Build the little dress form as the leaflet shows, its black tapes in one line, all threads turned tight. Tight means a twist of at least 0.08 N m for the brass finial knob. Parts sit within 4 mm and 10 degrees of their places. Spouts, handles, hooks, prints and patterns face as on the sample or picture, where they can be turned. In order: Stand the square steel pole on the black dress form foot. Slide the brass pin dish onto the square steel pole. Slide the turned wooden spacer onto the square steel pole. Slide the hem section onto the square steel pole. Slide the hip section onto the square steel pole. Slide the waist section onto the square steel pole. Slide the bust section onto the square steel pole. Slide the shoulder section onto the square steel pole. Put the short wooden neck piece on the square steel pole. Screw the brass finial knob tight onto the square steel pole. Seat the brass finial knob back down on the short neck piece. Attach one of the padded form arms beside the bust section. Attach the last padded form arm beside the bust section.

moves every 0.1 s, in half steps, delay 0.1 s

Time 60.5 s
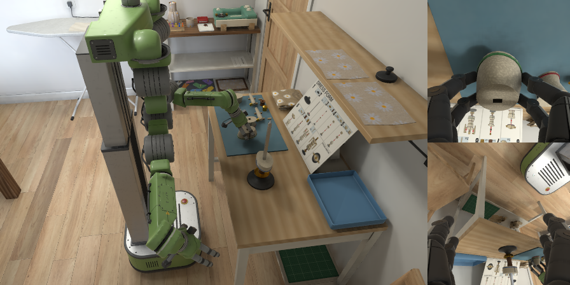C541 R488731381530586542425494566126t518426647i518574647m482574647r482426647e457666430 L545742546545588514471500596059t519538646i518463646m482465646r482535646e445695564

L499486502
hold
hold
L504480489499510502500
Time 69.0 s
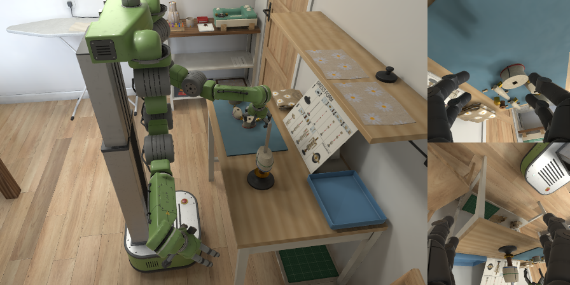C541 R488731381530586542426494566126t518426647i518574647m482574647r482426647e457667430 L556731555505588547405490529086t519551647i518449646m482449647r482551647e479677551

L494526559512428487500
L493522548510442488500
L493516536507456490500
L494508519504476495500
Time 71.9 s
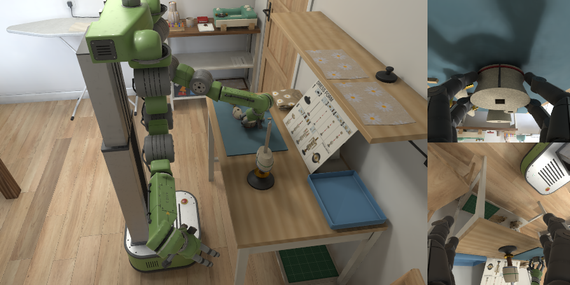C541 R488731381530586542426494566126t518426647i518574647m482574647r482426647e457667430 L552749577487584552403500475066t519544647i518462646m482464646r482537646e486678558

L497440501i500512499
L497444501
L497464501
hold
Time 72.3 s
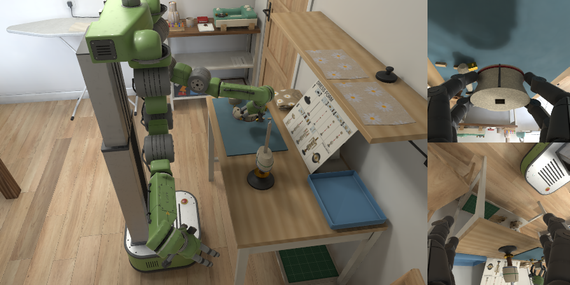C541 R488731381530586542426494566126t518426647i518574647m482574647r482426647e457666430 L552738577487584552403501475065t519544647i518462646m482464646r482537646e484675558

hold
hold
L502484486499508502500
L504466468499518504500e496496486
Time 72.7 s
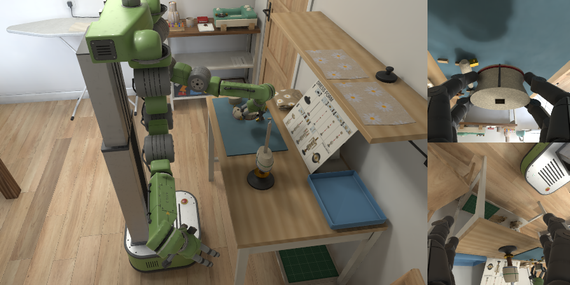C541 R488731381530586542426494566126t518426647i518574647m482574647r482426647e457667430 L552737577487584552403500475065t519544647i518462647m482464646r482537646e485674558

L507446445499530504500e491492476
L508432429498538506500e490486472
L512420416496542505500
L511416411494546505500
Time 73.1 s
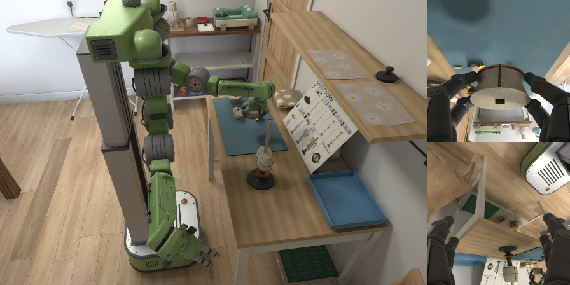C541 R488731381530586542425494566126t518426647i518574647m482574647r482426647e457666430 L554726566495584553400497494065t519544647i518462647m482464646r482537646e483673554

L511414411494548505500
L509412413494548505500
L507412412494548505500
L505412411494548505500
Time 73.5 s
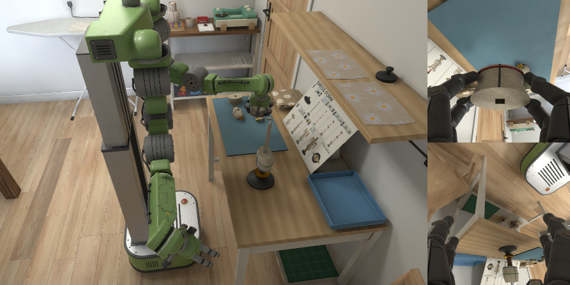C541 R488731381530586542426494566126t518426647i518574647m482574647r482426647e457666430 L557709547510586550404495529065t519544647i518462647m482464646r482537646e481667547

L505412411495548503500
L505412411493548502500
L503412411493548502500
L500410412493548502500
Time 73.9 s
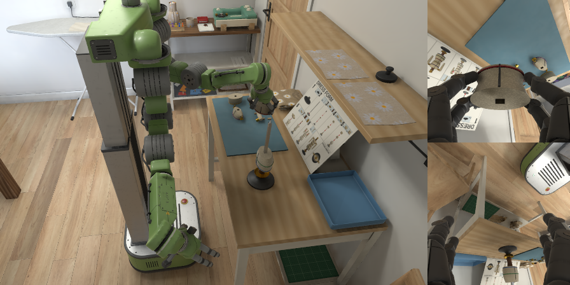C541 R488731381530586542426494566126t518426647i518574647m482574647r482426647e457666430 L559690527524588540421494560065t519544647i518462647m482464646r482537646e481659540

L498414411491550501500
L495418408491552501500
L493426403491552501500
L490434398491552501500
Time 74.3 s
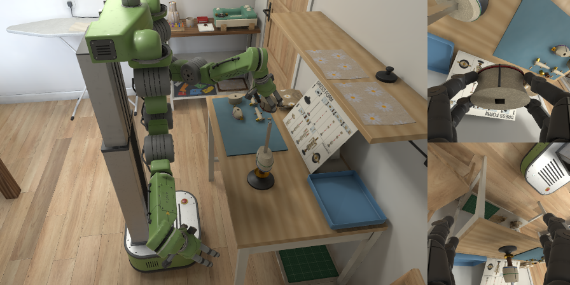C541 R488731381530586542426494566126t518426647i518574647m482574647r482426647e457666430 L559673507535591525448497585065t519544647i518462647m482464646r482537646e482650533

L486452399493552502500
L484472405497548503500
L487498429497534501500
L490518457497520501500
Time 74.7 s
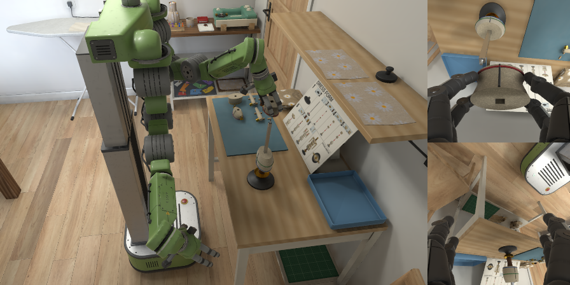C541 R488731381530586542426494566126t518426647i518574647m482574647r482426647e457666431 L557662485539592507482500598065t519544647i518462647m482464646r482537646e483644526

L493518483497510501500
L496506499
hold
hold
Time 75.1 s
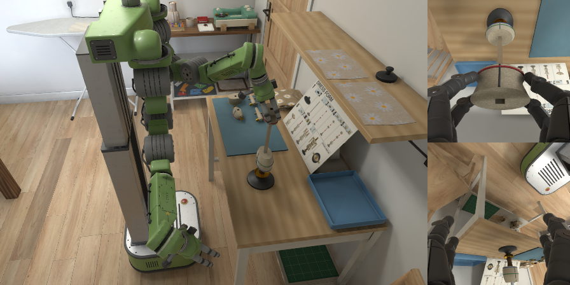C541 R488731381530586542426494566126t518426647i518574647m482574647r482426647e457666431 L556665479538592503492500600065t519544647i518462647m482464646r482537646e483645524

hold
hold
L498506499
L500516500500502500500
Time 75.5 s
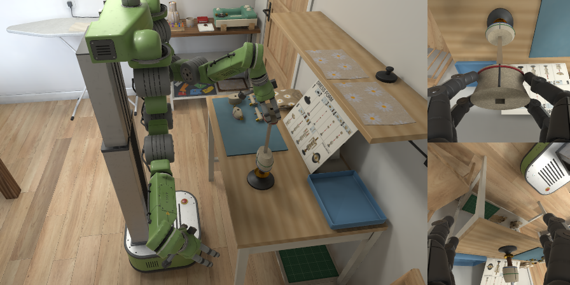C541 R488731381530586542426494566126t518426647i518574647m482574647r482426647e457666430 L556665479538592503492501600065t519544647i518462647m482464646r482537646e483645524

L499524502
L497526501
L497530501
L496536501
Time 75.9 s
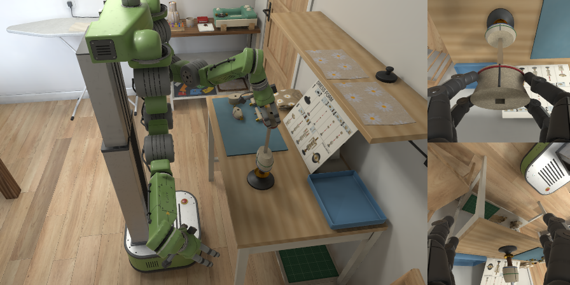C541 R488731381530586542426494566126t518426647i518574647m482574647r482426647e457666431 L556671479538592502493501600065t519544647i518462647m482464646r482537646e483648524

L497548503
L497562503
L497574503
L497578501
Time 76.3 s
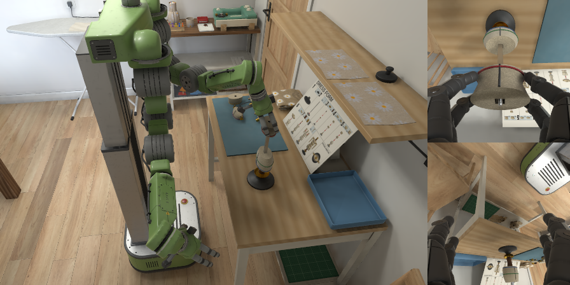C541 R488731381530586542426494566126t518426647i518574647m482574647r482426647e457666431 L556682479538592502493500600065t519544647i518462647m482464646r482537646e481655525

L497580501
L497580501
L497576501
L497568501
